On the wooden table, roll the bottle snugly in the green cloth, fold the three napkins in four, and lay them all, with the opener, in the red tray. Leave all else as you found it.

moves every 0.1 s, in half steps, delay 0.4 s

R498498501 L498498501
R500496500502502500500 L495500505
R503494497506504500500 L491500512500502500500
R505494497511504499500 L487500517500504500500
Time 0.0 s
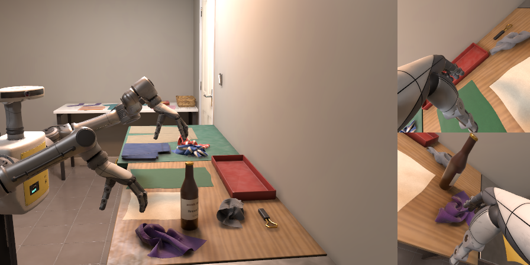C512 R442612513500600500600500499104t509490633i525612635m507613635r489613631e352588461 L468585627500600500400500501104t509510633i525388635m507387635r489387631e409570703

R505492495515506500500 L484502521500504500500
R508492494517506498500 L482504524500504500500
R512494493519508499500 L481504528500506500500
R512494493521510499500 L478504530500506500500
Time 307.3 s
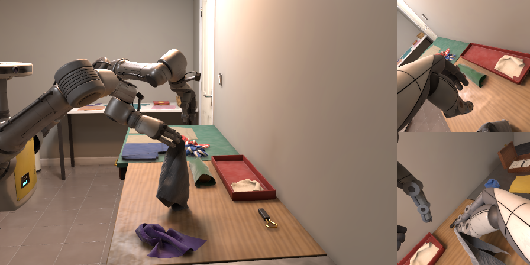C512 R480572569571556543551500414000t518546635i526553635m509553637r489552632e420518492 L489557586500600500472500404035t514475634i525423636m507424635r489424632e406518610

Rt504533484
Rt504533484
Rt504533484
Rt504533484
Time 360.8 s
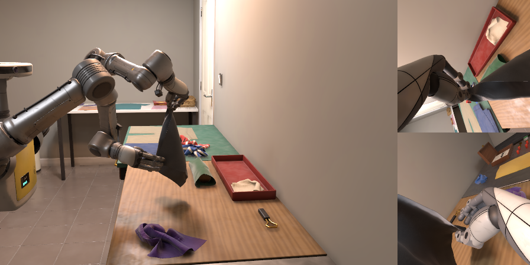C512 R462596579589531534536500407022t515531633i525569635m506570635r488570631e416518536 L472548599464566565408486463000t518453634i528447636m508448635r489448632e399509615

Lt504470485
Lt504470485
Lt504470485
Lt504470485
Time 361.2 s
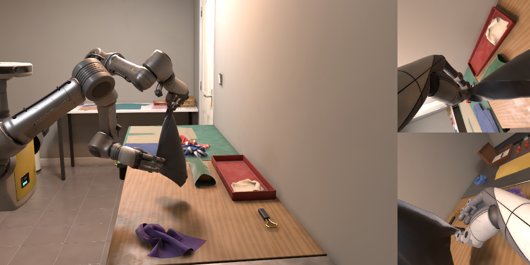C512 R463596577589531534536500407022t515532634i525570635m507570635r488570631e417518534 L472548599464566565408486463000t518453634i528447636m508448635r489448632e399509615

R500496502 Lt504470485
R503496505 Lt504470485
R502494507 Lt504470485
R502494507 Lt504470485
R502494507 Lt504470485
R501496504 Lt504470485
R501496504 Lt504470485
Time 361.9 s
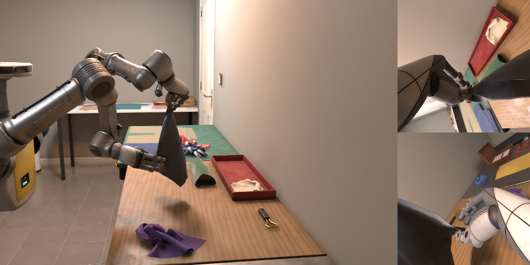C512 R463595578589531534536500407022t515532634i525570635m507569635r488570631e417518534 L472548599464566565408486463000t518453634i528447636m508448635r489448632e399509615

Lt504470485
Lt504470485
Lt504470485
Lt504470485
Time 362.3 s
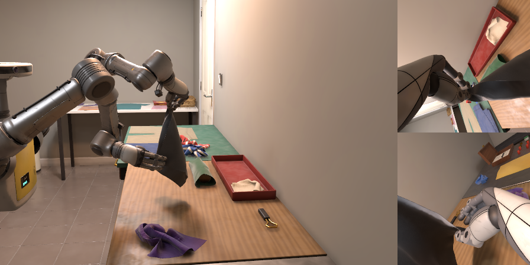C512 R464595579589531534536500407022t515532634i525570635m507569635r488570631e417518534 L472548599464566565408486463000t518453634i528447636m508448635r489448632e399509615

Rm500499500r500499500 Lt504470485
Rt501504500i500497500m500496500r500496500 Lt504470485
Ri500496500m500495500r500495500 Lt504470485
Rt501504500m500495500r500495500 Lt504470485
Rt501504500i500496500m500495500r500495500 Lt504470485
Ri500496500m500495500r500495500 Lt504470485
Rt501503500i500496500m500495500r500495500 Lt504470485
Rt501503500i500496500m500495500r500495500 Lt504470485
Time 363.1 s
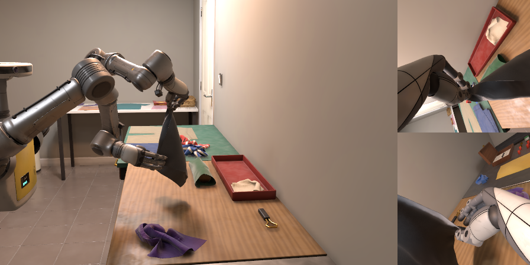C512 R464594580589531534536500407016t516535634i525567635m507566635r488566631e416518534 L472548599464566565408486463000t518453634i528447636m508448635r489448632e399509615

Rt501503500i500496500m500495500r500495500 Lt504470485
Rt501504500i500496500m500495500r500495500 Lt504470485
Ri500495500m500495500r500495500 Lt504470485
Rt501505500i500495500r500496500 Lt504470485
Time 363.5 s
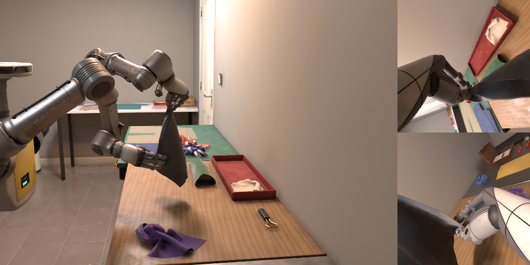C512 R464594579589531534536500407006t517539634i525562635m507559635r488560631e416518534 L472548599464566565408486463000t518453634i528447636m508448635r489448632e399509615

Rt501506500i500494500 Lt504470485
Rt501503499i500494499 Lt504470485
Rt502514496i498491497m499493497 Lt504470485
Rt503527490i496486494m499490495 Lt504470485
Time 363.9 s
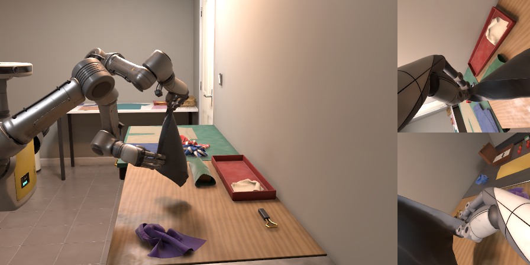C512 R464594579589531534536500407000t517540635i525559636m507555636r488554631e416518534 L472548599464566565408486463000t518453634i528447636m508448635r489448632e399509615

Rt505537483i494481491m499487493 Lt504470485
Rt504535483 Lt504470485
Rt504534484i494482492 Lt504470485
Rt504533484i494484492 Lt504470485
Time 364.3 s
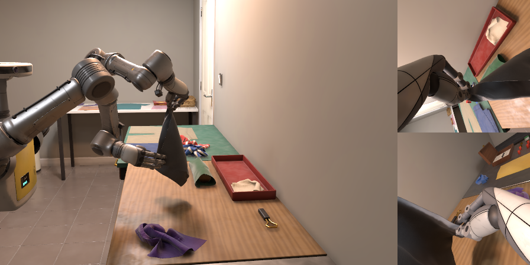C512 R464594579589531534536500407000t517540636i526555636m507554637r488551631e416518534 L472548599464566565408486463000t518453634i528447636m508448635r489448632e399509615

Rt504534484i494484492 Lt504470485
Rt504534484 Lt504470485
Rt504534484i495482492 Lt504470485
Rt504534484 Lt504470485
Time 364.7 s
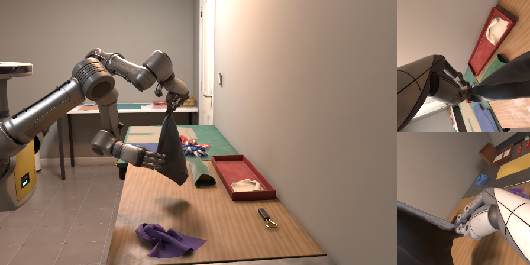C512 R464594580589531534536500407000t517543635i527553635m509554637r488551631e416518534 L472548599464566565408486463000t518453634i528447636m508448635r489448632e399509615

Rt504534484i496481491 Lt504470485
Rt504534484 Lt504470485
Rt504534484 Lt504470485
Rt504534484 Lt504470485
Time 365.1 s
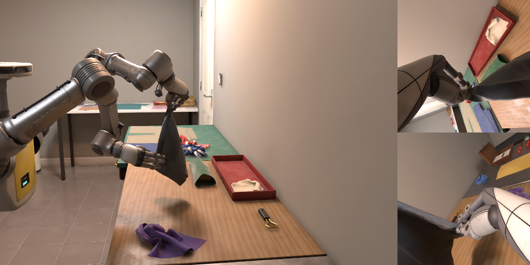C512 R464594580589531534536500407000t517543635i524554636m509554637r488551631e416518534 L472548599464566565408486463000t518453634i528447636m508448635r489448632e399509615

Rt504534484 Lt504470485
Rt504534484 Lt504470485
Rt504534484 Lt504470485
Rt504534484 Lt504470485
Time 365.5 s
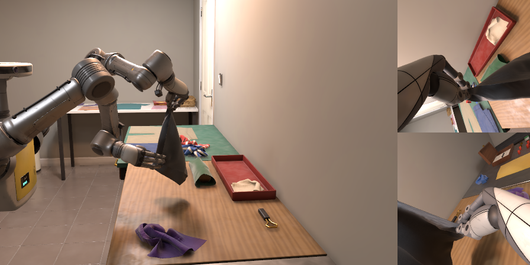C512 R464594579589531534536500407000t517543635i524554636m509553636r488551631e416518534 L472548599464566565408486463000t518453634i528447636m508448635r489448632e399509615

Rt504534484 Lt504470485
Rt504534484 Lt504470485
Rt504534484 Lt504470485
Rt504534484 Lt504470485
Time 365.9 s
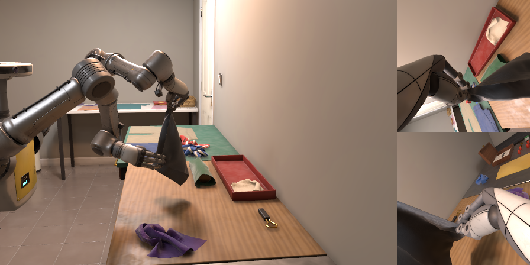C512 R464594580589531534536500407000t517543635i524554636m509553636r488551631e416518534 L472548599464566565408486463000t518453634i528447636m508448635r489448632e399509615

Rt504534484 Lt504470485
Rt504534484 Lt504470485
Rt504534484 Lt504470485
Rt504534484 Lt504470485
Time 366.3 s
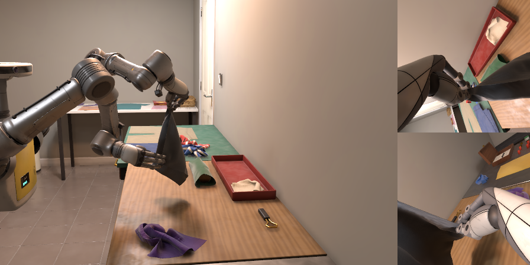C512 R464594580589531534536500407000t517543635i524554636m509553636r488551631e416518534 L472548599464566565408486463000t518453634i528447636m508448635r489448632e399509615

Rt504534484 Lt504470485
Rt504534484 Lt504470485
Rt504534484 Lt504470485
R499496496500496502500t504534484 L496500501498500500500t504470485
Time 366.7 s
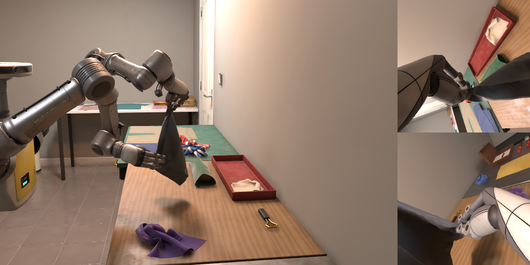C512 R464594580589531534536500407000t517543635i524554636m509553636r488551631e416518534 L472548599464566565408486463000t518453634i528447636m508448635r489448632e399509615

R498494491499492504500t504534484 L495500503495500497500t504470485e495494503
R497492487498488508500t504534484 L495500505493502494500t504470485e488486505
R498490483496486509500t504534484 L494502507491502494500t504470485
R499488481494484509500t504534484 L494502509489502493500t504470485e491490520
R500488482493482511500t504534484 L496504509487504493500t504470485e489488526
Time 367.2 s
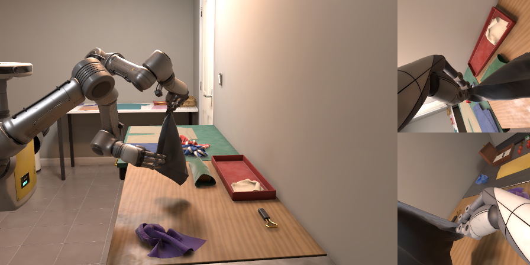C512 R464594579588532535537500407000t517543635i524554636m509553636r488551631e416517533 L472548599464567565408486463000t518453634i528447636m508448635r489448632e399509616

R501486480492478515500t504534484 L494506509487504493500t504470485
R502484476490476514500t504534484 L491506510486504490500t504470485
R500484475488474514500t504534484 L491506510484504490500t504470485
R501482478488474514500t504534484 L491506510484504492500t504470485
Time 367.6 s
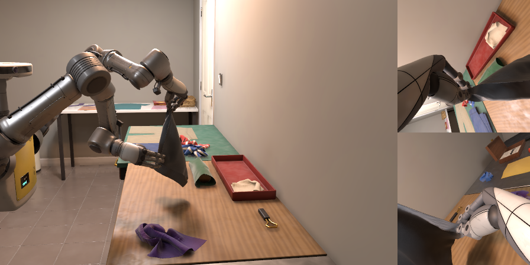C512 R464593576582538543547500412000t517543635i524554636m509554636r488551631e416513525 L472549601468572561407488465000t518453634i528447636m508448636r489448632e396505619

R501482478488476514500t504534484 L491508510484504492500t504470485
R501482478486476513500t504534484 L491510510484504492500t504470485
R503482480486476513500t504533484e476486432 L490510508484504492500t504470485
R504480483486476513500t504533484e475488436 L490508508484504492500t504470485e494510548
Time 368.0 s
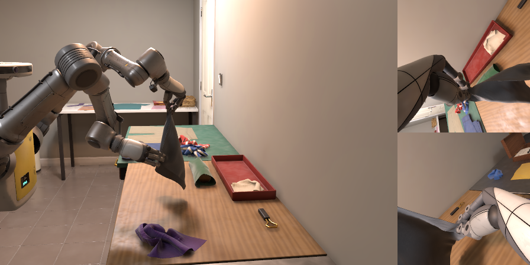C512 R464591572568550553562500421000t517543635i524554636m509554637r488551631e413507508 L471551603475580554405490470000t518453634i527447636m508448636r489448632e393503628

R502480482485474511500t504533484e474492438 L487508509485506492500t504470485e496512550
R504480483483474510500t504533484 L487510509485506492500t504470485
R504480483483474510500t504533484 L486510507483506494500t504470485
R504480484483472510500t504533484 L484510506483506494500t504470485
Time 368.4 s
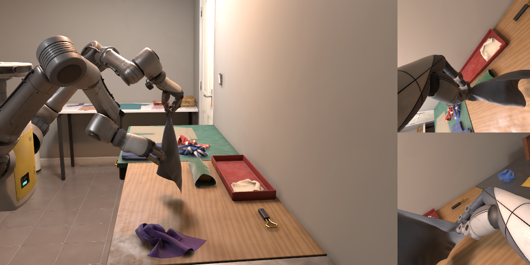C512 R465588567552561559575500434000t517543635i524554636m509554637r488551631e408503492 L470554604481588544404493474000t518453634i527447635m508448636r489448632e390502638

R504480484481472510500t504533484 L484510506485506494500t504470485
R503478486482474508500t504533484 L484512506485506494500t504470485
R503478488482474506500t504533484 L484512506483506494500t504470485
R500480490480474505500t504533484 L484512504483504496500t504470485
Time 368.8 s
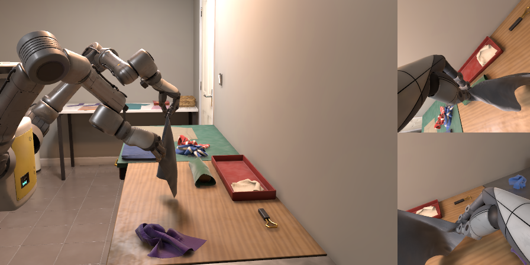C512 R465584564535572560586500450000t517543635i524554636m509554637r488551631e401501480 L468557605488593534402495479000t518453634i527447635m508448636r489448632e387503649

R500480492481476503500t504533484e498506483 L487512503484504496500t504470485
R502482492481476503500t504533484e501508488 L487512503484504496500t504470485
R500482492481478503500t504533484 L487512503484504498500t504470485
R500482494481478503500t504533484 L487512503482504498500t504470485
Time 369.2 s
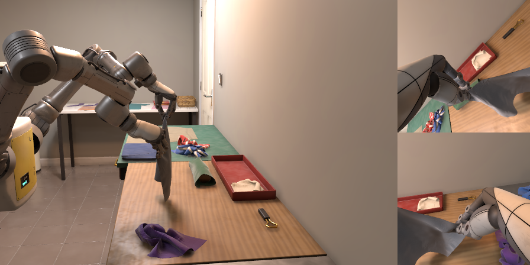C512 R465580560518582554595500468000t517543635i524554636m509554637r488551631e397502471 L465560606494597524401498484000t518453634i527447635m508448636r489448632e384505659

R499482496481476501500t504533484 L487512501483506496500t504470485
R497482495480476499500t504533484 L487512503484506496500t504470485
R497484495482480500500t504533484 L489512503484504498500t504470485e489512526
R497484495484482500500t504533484 L489512501486504499500t504470485
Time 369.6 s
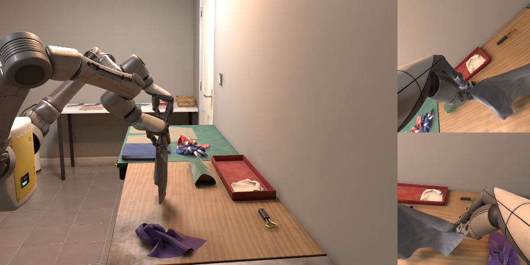C512 R466577558507590544599500485000t517544635i524554636m509554637r488551631e397503468 L463563606497599512401498487000t518453634i527447635m508448636r489448632e381508667

R497486497484482498500t504533484 L489510501488502499500t504470485
R497488497486484499500t504533484 L489510501488502499500t504470485
R499490498488488499500t504533484 L491508502488504499500t504470485
R498490500490488500500t504533484 L494506500490502498500t504470485
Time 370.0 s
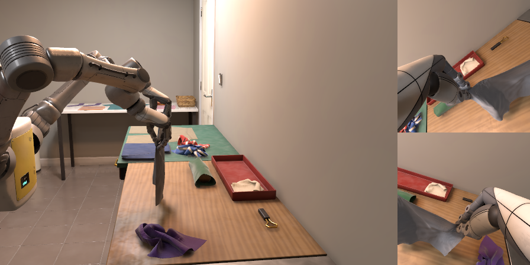C512 R465573557500595530600500502000t517544635i524553635m509554637r488551631e398505466 L461566606499600500400499491000t518453634i527447635m509448636r489448632e378511674

R496492501490490498500t504533484 L494506500492502498500t504470485
R496492499492492498500t504533484 L494504500494502499500t504470485
Rt504533484 L496502499t504470485
Rt504533484 Lt504470485
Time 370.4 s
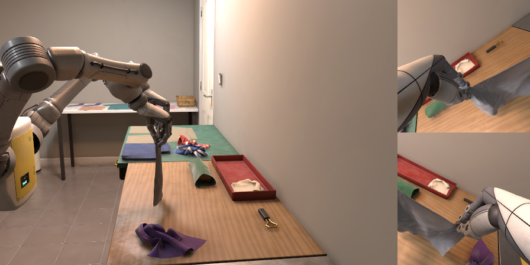C512 R465571555497598520599500513000t517544635i524553635m509554637r488551631e399505467 L459568606500600491400499493000t518453634i527447635m509448636r489448632e376514679

Rt504533484 L498498500t504470485
Rt504533484 Lt504470485
Rt504533484 Lt504470485
Rt504533484 Lt504470485
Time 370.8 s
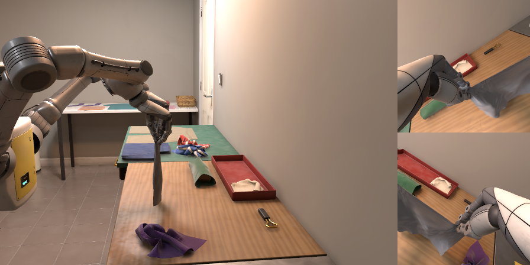C512 R465570555497599514598500519000t517544635i524553635m509554637r488551631e399505467 L458570606501599487400500494000t518453634i527447635m509448636r489448632e375516681

Rt504533484 Lt504470485
Rt504533484 L497498497t504470485
Rt504533484 Lt504470485
Rt504533484 Lt504470485
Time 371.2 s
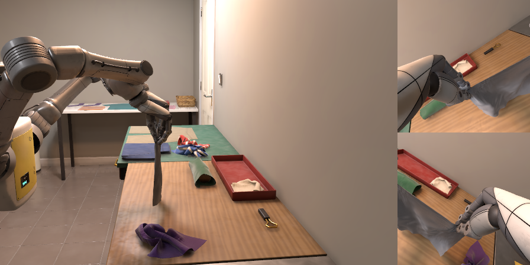C512 R465570555497599514598500519000t517544635i524553635m509554637r488551631e399505467 L459570606501599487400500494000t518453634i527447635m509448636r489448632e375516681

Rt504533484 L498498500t504470485
Rt504533484 Lt504470485
Rt504533484 Lt504470485
Rt504533484 Lt504470485
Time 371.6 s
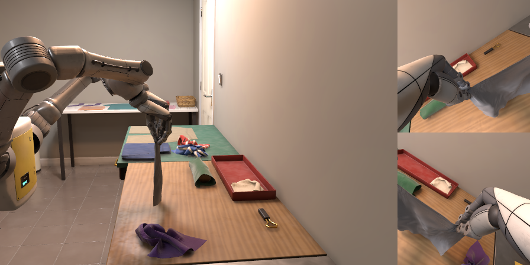C512 R465570555497599514598500519000t517544635i524553635m509554637r488551631e399505467 L458570606501599487400500494000t518453634i527447635m509448636r489448632e375516681

Rt504533484 Lt504470485
Rt504533484 Lt504470485
Rt504533484 Lt504470485
Rt504533484 Lt504470485
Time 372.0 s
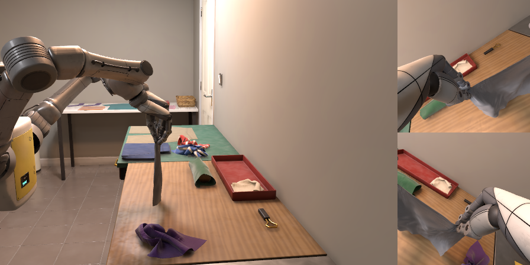C512 R465570555497599514598500519000t517544635i524553635m509554637r488551631e399505467 L458570606501599487400500494000t518453634i527447635m509448636r489448632e375516681

R498504500t504533484 L498504500t504470485
R500514498t504533484 L500512502t504470485
R502522499498500500500t504533484 L503520503t504470485
R504524499t504533484 L505526503498500501500t504470485
R507528498t504533484e510506509 L507530504t504470485
R511532499t504533484 L509530504t504470485
R515530500t504533484 L516532504t504470485
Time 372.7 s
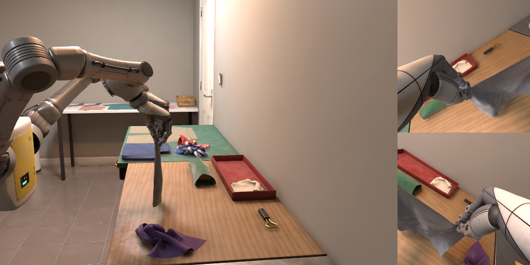C512 R465571555497599514598500519000t517544635i524553635m509554637r488551631e400506467 L459571606501599487400500494000t518453634i527447635m509448636r489448632e376516681

R520530501t504533484 L519532505t504470485
R526530502t504533484 L524530504t504470485
R530528503t504533484 L528528505t504470485e523514491
R532524504t504533484 L532526506t504470485e523512489
